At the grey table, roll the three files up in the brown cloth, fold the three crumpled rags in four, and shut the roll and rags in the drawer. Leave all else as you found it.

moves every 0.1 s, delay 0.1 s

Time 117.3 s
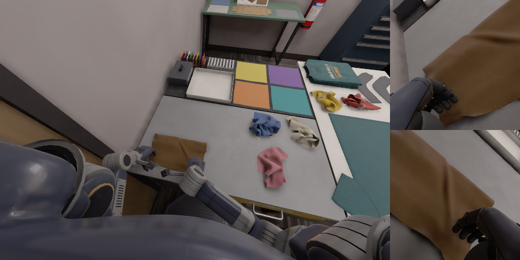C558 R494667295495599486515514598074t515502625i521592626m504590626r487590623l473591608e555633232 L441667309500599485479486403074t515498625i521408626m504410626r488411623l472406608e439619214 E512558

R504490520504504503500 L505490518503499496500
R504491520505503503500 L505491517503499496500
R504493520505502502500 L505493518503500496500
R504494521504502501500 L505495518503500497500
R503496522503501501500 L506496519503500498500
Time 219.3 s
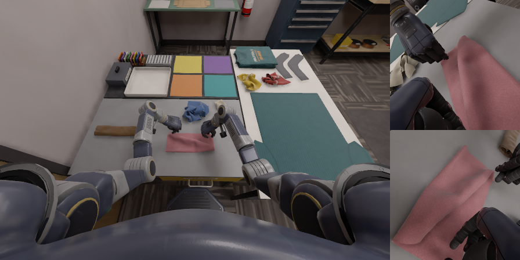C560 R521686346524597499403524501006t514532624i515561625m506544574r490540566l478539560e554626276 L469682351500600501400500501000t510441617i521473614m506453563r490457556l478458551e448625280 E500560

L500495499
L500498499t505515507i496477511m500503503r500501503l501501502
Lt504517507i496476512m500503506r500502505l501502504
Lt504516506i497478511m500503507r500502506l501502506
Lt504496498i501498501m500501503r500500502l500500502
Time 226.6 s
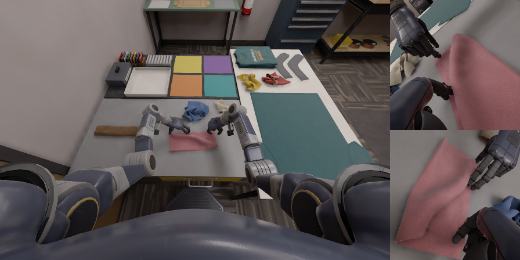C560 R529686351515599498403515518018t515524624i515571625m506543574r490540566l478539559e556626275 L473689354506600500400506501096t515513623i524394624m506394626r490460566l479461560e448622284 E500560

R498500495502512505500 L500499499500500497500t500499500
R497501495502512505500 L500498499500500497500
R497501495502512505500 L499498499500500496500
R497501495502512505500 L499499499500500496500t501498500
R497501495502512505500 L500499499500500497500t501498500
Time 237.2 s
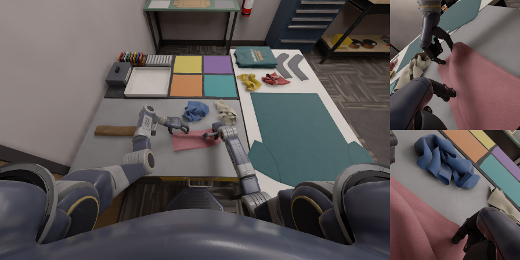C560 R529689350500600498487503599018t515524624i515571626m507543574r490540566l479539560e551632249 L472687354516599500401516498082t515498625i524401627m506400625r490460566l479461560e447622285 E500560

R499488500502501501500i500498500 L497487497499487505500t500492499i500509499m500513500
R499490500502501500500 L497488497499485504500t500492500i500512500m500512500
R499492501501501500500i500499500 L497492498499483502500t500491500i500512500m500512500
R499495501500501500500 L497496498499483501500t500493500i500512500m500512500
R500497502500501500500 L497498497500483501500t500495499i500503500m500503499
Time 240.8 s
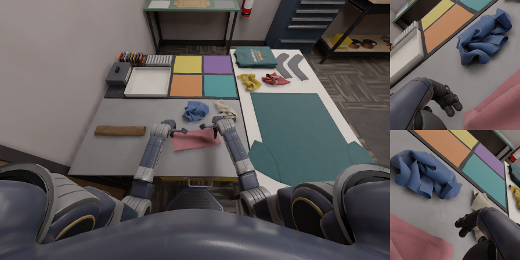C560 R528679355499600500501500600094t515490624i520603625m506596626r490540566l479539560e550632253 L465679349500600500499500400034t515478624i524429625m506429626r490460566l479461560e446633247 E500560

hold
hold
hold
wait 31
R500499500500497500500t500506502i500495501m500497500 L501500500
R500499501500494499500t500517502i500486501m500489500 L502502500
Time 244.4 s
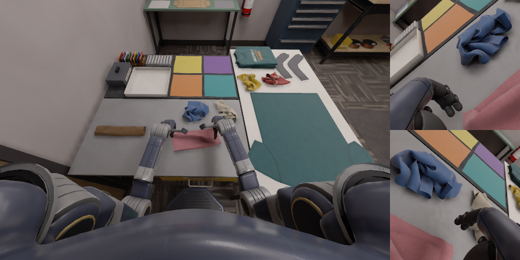C560 R528679355499600500500500600096t515488623i523606624m506606625r490540566l479539560e551632253 L465679349500600500499500400034t515478624i524429625m506429626r490460566l479461560e446633247 E500560

R500500501500490500500t500517501i500485501m500488500 L502504500
R499500501500487500500i500488500m500488500 L502504500
R500500502501486500500t499510500i500488500m500488500 L503504501
R500500502501485500500t499514500i500488500m500488500 L503505501
R499500502500485500500t500514500i500488500m500488500 L502505500
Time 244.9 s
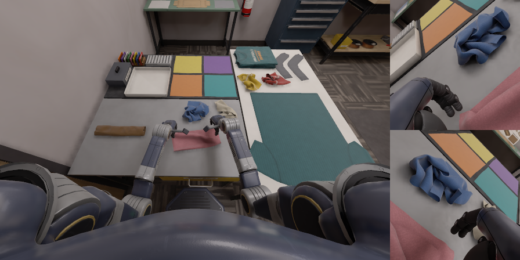C560 R528680356500600500478500597061t515509625i523583625m506587625r490540566l479539560e551632255 L466682350500600500499500400034t515478624i524428625m506429626r490460566l479461560e447633248 E500560

R499500501500486500500t500510500i500488500m500488500 L502505500
R499500501500486500500t500508500i500495500m500488500 L502505501
R500500501500485500500t500502500i500495500m500495500 L502504501
R500501501500485500500t500503500m500495500 L502504500
R500500502500486500500t501505499i500495499m500497499r500500499l500500499 L502504499
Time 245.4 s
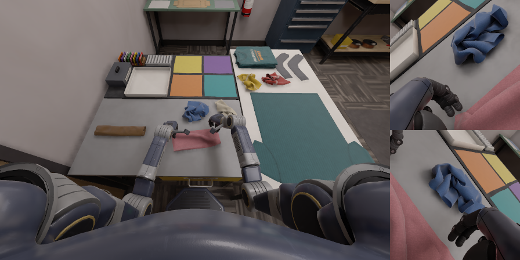C560 R528680357500600500451500587033t515523625i523570626m506571625r490540566l479539560e552631259 L467685351500600500499500400034t515478624i524428625m506429626r490460566l479461560e447632249 E500560

R499501501500486500500t500502500i500499500m500498500r499500500l500500499 L501503499
R499501501500485500500t500505499i500497500m500498500r500500499 L500502500
R499501500500485500500t500499500i500501500m500500501r500500501l500500501 L500502500
R499500501500486500500 L500502500
R499501501500486500500 L500503499
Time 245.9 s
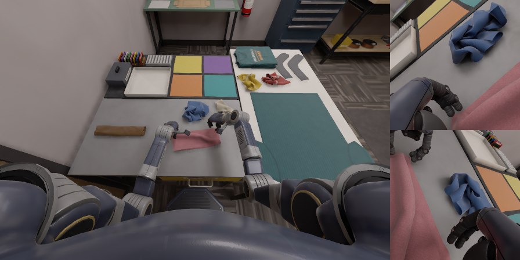C560 R527681358500600500429500570026t515527624i523567625m506568626r490540566l478539560e554630265 L467687351500600500499500400034t515478624i524429625m506429626r490460566l479461560e447632249 E500560

R499501501500485501500 L500503499
R499500500500485501500r500500499 L501502499
R499500500500486500500 L501502500
R499501500500489500500
R500500501500492500500 L500501500
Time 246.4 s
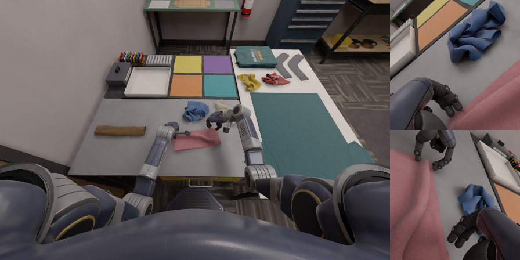C560 R527681359500600500412500548028t515526624i523568625m506568626r490540566l478539560e556627272 L468689351500600500499500400034t515478624i524428625m506429626r490460566l479461560e447632249 E500560

Re505497506
hold
hold
hold
Lt500495500i500505500m500505500
Lt500494500m500506500
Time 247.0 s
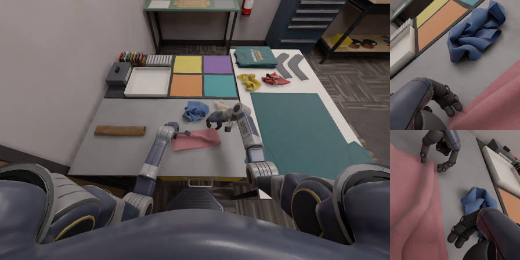C560 R527682360500600500410500544028t515526624i523568625m506568626r490540566l478539560e557626275 L468689351500600500499500400034t515477624i524429625m506429626r490460566l479461560e447632249 E500560

Lt500494500i500506500m500506500
Lt500495500i500506500m500506500
Lt500496500i500506500m500506500
Lt500496500i500506500m500506500
Lt500495500i500506500m500506500
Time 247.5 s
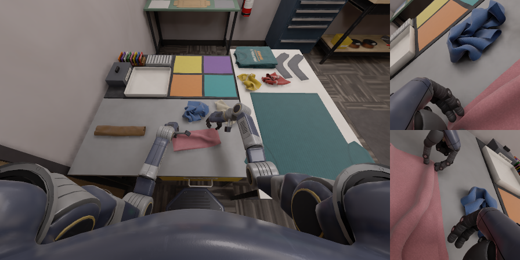C560 R527682359500600500410500544028t515526624i523568625m506568626r490540566l478539560e557626275 L468689351500600500499500400015t515469624i524439626m506440626r490460566l479461560e447632249 E500560

Lt500495500i500506500m500506500
Lt500495500i500506500m500506500
Lt500495500i499506500m500506500
Lt500495500i499506499m500506499
Lt500494500i500507498m500506499
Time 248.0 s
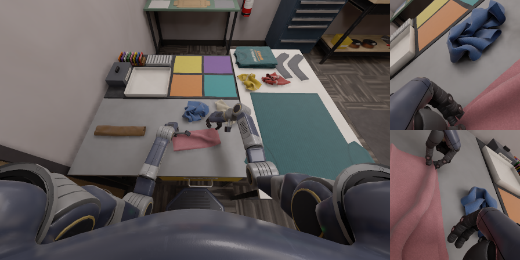C560 R527682359500600500410500544028t515526624i523568625m506568626r490540566l478539560e557626275 L468689351500600500499500400000t515462625i524447626m506448626r490460566l479461560e447632249 E500560

Lt500492500
Lt500492498i499503499m499504498
Lt501484495i497507498m499508496r500500498l500500498
Lt502476492i496511496m499512494r500500497l501500497
Lt502475491i496512495r500500497
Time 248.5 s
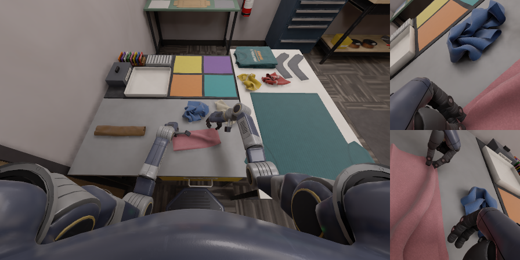C560 R527682359500600500410500544028t515526624i523568625m506568626r490540566l478539560e557626275 L468689351500600500499500400000t515462626i524450626m507450627r490460565l478461558e447632249 E500560

Lm497512494r500500497l501499497
Lr500500497
Lr500500497l500500498
Lm499512493r500500497l500500498
Ll500500498
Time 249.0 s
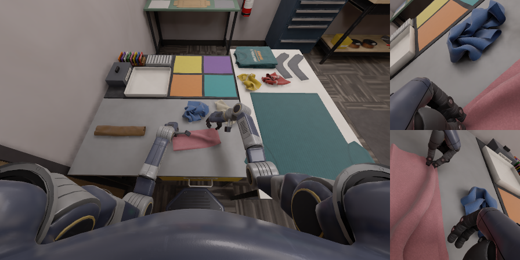C560 R527682359500600500410500544028t515526624i523568625m506568626r490540566l478539560e557626275 L468689351500600500499500400000t515462626i525450625m505450627r490460560l479460554e447632249 E500560

Lr500499497l500499498
Ll500499498
hold
Lr499499499l500499499
hold
Lr500498499
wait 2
L500498498
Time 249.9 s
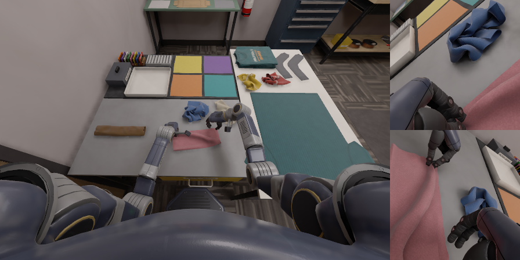C560 R527682359500600500410500544028t515526624i523568625m506568626r490540566l478539560e557626275 L468689351500600500499500400000t515462626i525450626m505450627r490457556l478458551e447632249 E500560

L500495497
L500492496
L501490494
L502490491
L502491488
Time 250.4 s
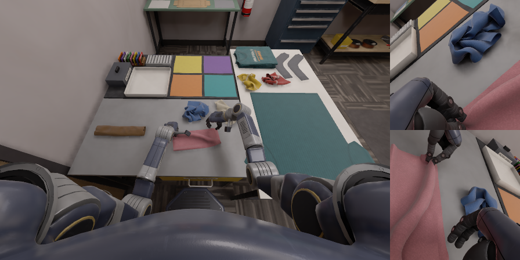C560 R527682359500600500410500544028t515526624i523568625m506568626r490540566l478539560e557626275 L468685349500600500499500400000t515462626i525450626m505450627r490457556l478458551e447632248 E500560

L501495485
L501498483
L502500482
L503501482
L503501482
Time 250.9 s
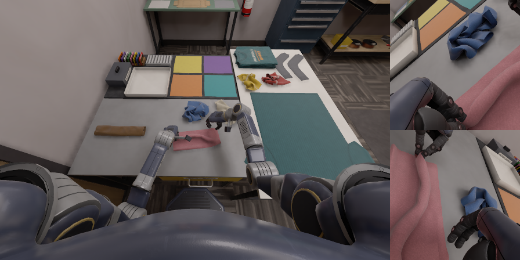C560 R527682359500600500410500544028t515526624i523568625m506568626r490540566l478539560e557626275 L469684341500600500499500400000t515462626i525450626m505450627r490457556l478458551e443632241 E500560

L502501482
L502501484
L502500486
L501500490
L501500494
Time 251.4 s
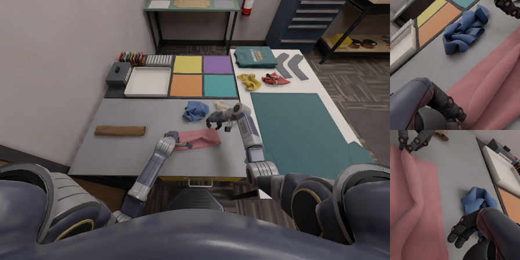C560 R527682360500600500410500544028t515526624i523568625m506568626r490540566l478539560e557626275 L470684333500600500499500400000t515462626i525450626m505450627r490457556l478458551e438631235 E500560

L501500496
L500500498
hold
hold
L498499495
L496500490
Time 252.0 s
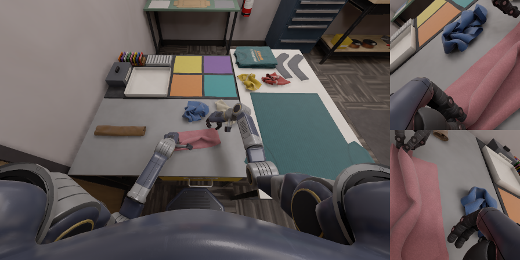C560 R527682360500600500410500544028t515526624i523568625m506568626r490540566l478539560e557626275 L470684331500600500499500400000t515462626i525450626m505450627r490457556l478458551e438631233 E500560

L494500484
L492500480e486494485
L492501478
L492501478
L492501478
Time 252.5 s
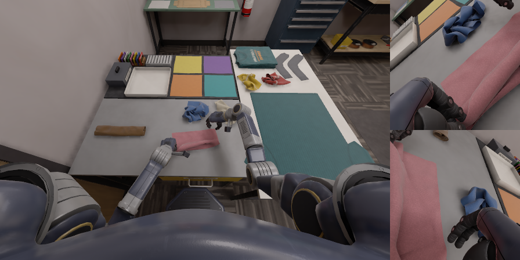C560 R527682360500600500410500544028t515526624i523568625m506568626r490540566l478539560e557626275 L467685322500600500499500400000t515461626i525450626m505450627r490457556l478458551e432628226 E500560

L492500480
L494500484
L496500488
L497500493
L499500497
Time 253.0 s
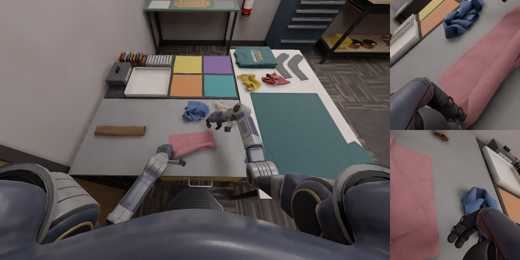C560 R527682360500600500410500544028t515526624i523568625m506568626r490540566l478539560e557626275 L463685314500600500499500400000t515461626i525450626m505450627r490457556l478458551e426624218 E500560

hold
hold
Li496511496
Lt502484495i498504498m501504496r499501502l500501501
Lt501501498i500492500m501491498r500501503l500501503
Lt500512498i499486500m501483500r500502508l501503506
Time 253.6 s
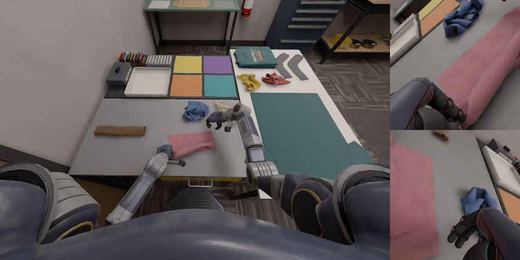C560 R527682360500600500410500544028t515526624i523568625m506568626r490540566l478539560e557626275 L463685313500600500499500400000t515462626i525450625m506449626r490458557l478459552e426624218 E500560

Lt500515498i499482500m500483499r500501505l501502507
Li499486500m500489500
Lt500505500i500494500m500496500r500500502l500500502
hold
Lm500501500r500500502
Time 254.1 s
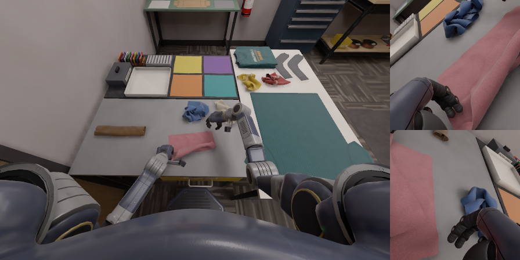C560 R527682360500600500410500544028t515526624i523568625m506568626r490540566l478539560e557626275 L463685313500600500499500400029t515475624i524431626m507431626r490460564l479461559e426624218 E500560

Lt500499500r500500502
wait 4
R500500499500499500500 L500498500500502500500
R500500499500497500500 L500496501500505501500
R499499500500495500500 L500493503500508501500
R499498501501493500500 L500490505500510500500
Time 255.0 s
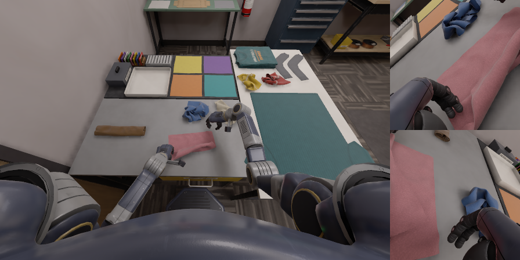C560 R527682360500600500409500542028t515526624i523568625m506568626r490540566l478539560e557626276 L463684314500600500496500400028t515475624i524432626m507432625r490460566l479461559e426624218 E500560

R500499500500491500500 L500489507500513500500
R500499500500491500500 L500489508500515500500
R500499500500492500500 L501491510500516500500
R500499499500493500500 L501494512500516500500
R500499500500494500500 L501498514500516500500
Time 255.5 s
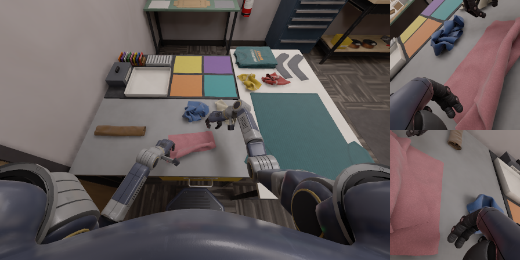C560 R527682360500600500404500527028t515526624i523568625m506568626r490540566l478539560e558623281 L463679318499600500471499404028t515475624i524432626m507432625r490460566l479461559e425625222 E500560

R500500500500495500500 L502500515500515500500
R500499500500495500500 L502501515500515500500
R501500499500495500500 L501501515500516500500
R501500499500495500500 L501500516501516500500
R500499499500495500500 L502500516501516500500
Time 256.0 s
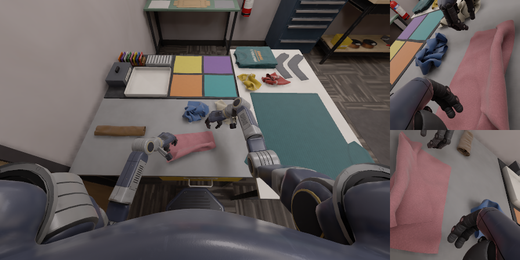C560 R527682360500600500401500517028t515526624i523568625m506568626r490540566l478539560e559621284 L464679327500600499444499417028t515475624i524432626m507432625r490460566l479461559e432630231 E500560

R500499500500496500500 L501501515500516500500
R501500500500496500500 L501501515500516500500
R501499500500495500500 L502501515500516500500
R500499499500495500500 L502501515500516501500e536497537
R500499499500495500500 L501500516500516501500e531494538
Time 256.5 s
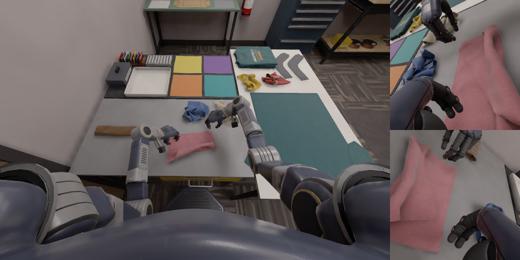C560 R527682361500600500400500508028t515526624i523568625m506568626r490540566l478539560e559619287 L465680336500600499421500439028t515475624i524432626m507432625r490460566l479461559e450632247 E500560

R500499499500495500500 L502500515500516500500e523491538
R500499500501495500500 L501500516500515500500e516490537
R500500499500495500500 L501500516500515500500e510489536
R500499499500496500500 L501500515501516500500e506488535
R499499499500496500500 L501500515501516500500
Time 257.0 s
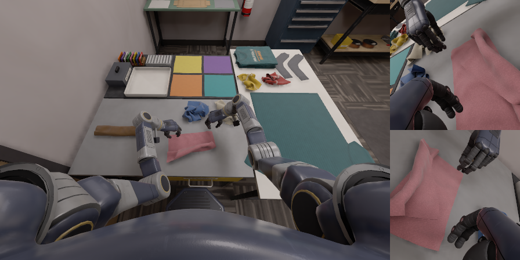C560 R527682361500600500400500498028t515526624i523568625m506568626r490540566l478539560e559617290 L466680345500600499406500465028t515475624i524432626m507432625r490460566l479461559e462628267 E500560

R499499499500496500500 L501500514500514501500
R500499499500496500500 L501500511500511501500
L500499508500508500500
R500499499500499500500 L500499504500505500500
R500499499500499500500 L500499501
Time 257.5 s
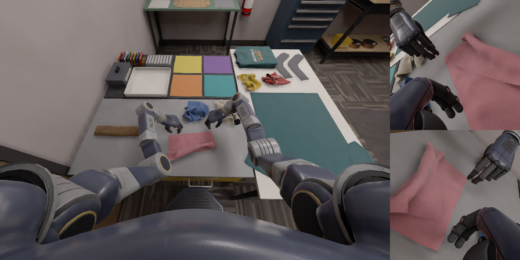C560 R527682361500600500400500491028t515526624i523568625m506568626r490540566l478539560e559615292 L467681352500600500401500489028t515475624i524432626m507432625r490460566l479461559e462622281 E500560

hold
hold
R499500498 L500501498
R497502497 L499502497
R494503494 L497504496
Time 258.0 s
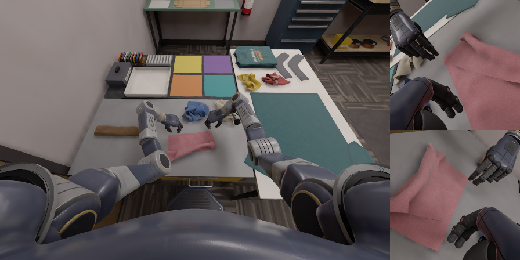C560 R527682361500600500400500491028t515526624i523568625m506568626r490540566l478539560e558615293 L466681353499600500400499490028t515475624i524432626m507432625r490460566l479461559e462621282 E500560

R492504493 L495506495
R490506492 L493507494
R488507491 L493508494
R489507491 L494509495
R492507493 L495509495
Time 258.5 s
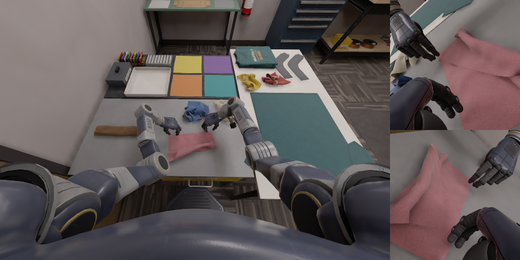C560 R522686357500600500400500491028t515526624i523568625m506568626r490540566l478539560e557617290 L464685350499600500400499490028t515475624i524432626m507432625r490460566l479461559e460622281 E500560

R495507495 L497509496
R497507496 L498508497
R498505498 L499505498
R499502499 L499502499
R500500499
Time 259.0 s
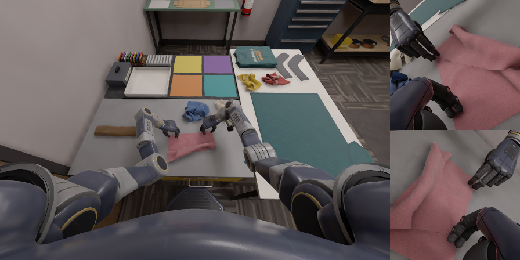C560 R519689355500600500400500491028t515526624i523568625m506568626r490540566l478539560e556618289 L462689349500600500400499490028t515475624i524432626m507432625r490460566l479461559e459623280 E500560

L500499499
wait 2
R500500499 L500500499
R500501499 L500502499
R500501499 L500502499
L500502499
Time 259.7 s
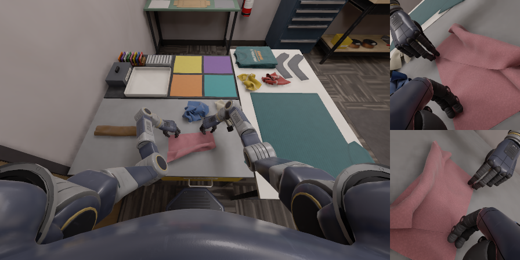C560 R519690356500600500400500491028t515526624i523568625m506568626r490540566l478539560e555618289 L462690349500600500400500490028t515475624i524432625m507432625r490460566l479461559e459623280 E500560

R500501499 Lm500499500
R500502499 Li499500500
R500502499500500499500
Rm500501500
Li500499500
hold
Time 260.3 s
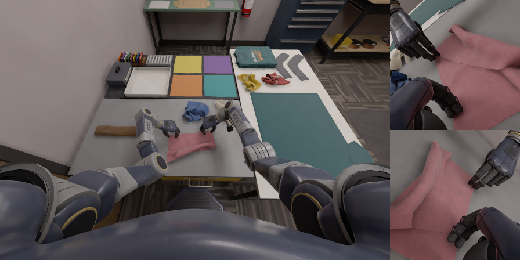C560 R519690356500600500400500491028t515525624i524568625m506568625r490540566l478539560e555618290 L462690350500600500400500490028t515474624i523432625m506432625r490460566l479461559e459623281 E500560

Ri501500501
Rt500499501 L500502499t500501501m499499501
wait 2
Rt500506500i500494500m500495500 Lt500494500i500504500m500505500
hold
R500502498t500507500i500493500m500495500 Lt500493499i500504500m501505500
Rt500506500i500493500m500495500 L500502499500501500500t500494499i500504500m501505500
Rt500506500i500493500m500495500 Lt500495500i500504500m500505500
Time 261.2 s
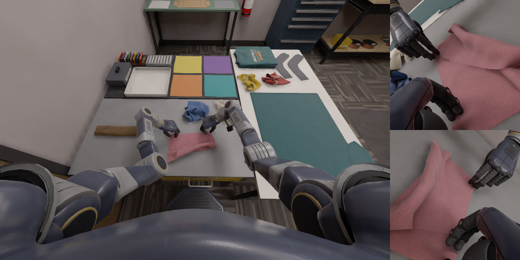C560 R519690356500600500400500491016t515531625i524561626m506563625r490540566l478539560e555618290 L462690350499600500400499490017t515469624i524436625m506437625r490460566l479461559e459623281 E500560

R501502498t500506499i499492499m500495500 Li500505500m500505500
R501502498t500506500i499497499m500495500 Lt500497500i500505500m500506500
Rt500505500m500495500 L499503498t500495500i500505500m500501500
Rt500505500m500494500 Li500506500
Rt500507499m500493499 Lt500495500i500506500
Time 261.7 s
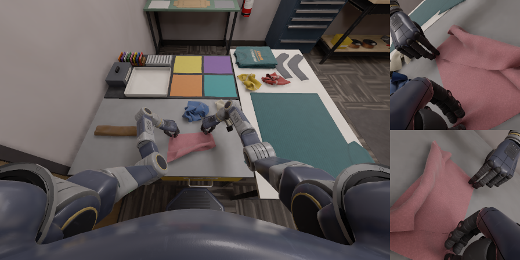C560 R519690356500600500400500491004t515539625i524557626m507557626r490540566l478539560e555618290 L462690350500600500400500491007t515463625i524442626m507440626r490460566l479461559e459623281 E500560

Rt500507499m500498498 Lt500494499i500507499
Rt500505499i500498499m500497498 Lt500493499i499503499
Rt501510496i499493498m499493497r500500499l501500499 L499503498i499504499m500502499
Rt502516493i498490497m499489496r500500497l501500497 Lt500490497i498507498m500505498r500500499
Rt502521490i497488495m499487494 Lt501483493i497512496m499508496r500500497l501499498
Rt502521491i498489496r500500497l501500497 Lt502477490i497515494m499511495
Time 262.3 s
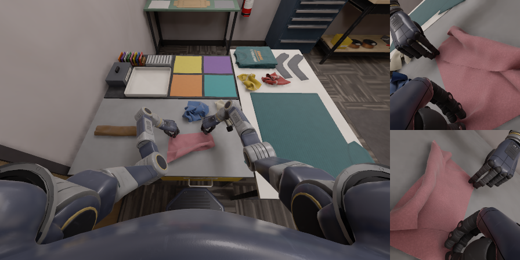C560 R519690356500600500400500491000t515542625i524557626m507555626r490540565l479539559e555618290 L462690350500600500400500491003t515460625i525444627m507441626r490460566l479461559e459623281 E500560

R502502499r500500497l501500497 Lt503479491r500500497l501499497
Rr500500497 Lr500500497
Rr500500497l500500498 Li495512495r500500497l500500498
Rr500500497l500500498 L497503498r500500497l500500498
Rl500500498 Lr500500497l500500498
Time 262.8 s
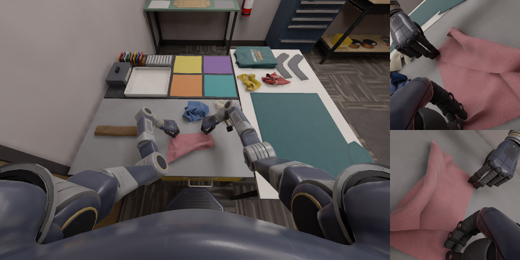C560 R519690356500600500400500491000t515543624i525556626m508555626r490540560l479539554e555618290 L463690350500600500400500491000t514455623i526446626m506443625r490459561l479460555e459623281 E500560

R502503499r500501498l500501498 Ll500499498
L497504498r500499497l500499498
R502502499l500501499 Ll500499498
Rr499501499l500501499
Lr499499499l500499499
Rr499501499l500501499
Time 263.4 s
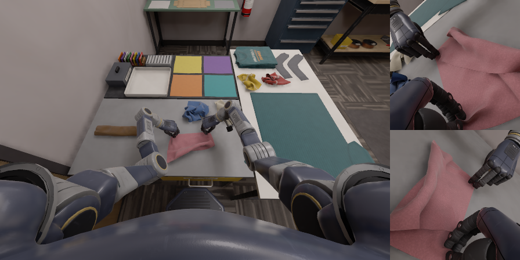C560 R519690356500600500400500491000t515543624i525556626m508555626r490541556l478541551e555618290 L463690350500600500400500491000t513455623i524445626m506442625r490458556l478459551e459623281 E500560

Rr500502499 Lr499498499
hold
R502503499 L498503498
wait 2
R502501499 L497501499
R502499498 L498499498
R501494498 L498495498i497513495
R501489498501501500500 L498490498
R501485498 L499486498501501500500
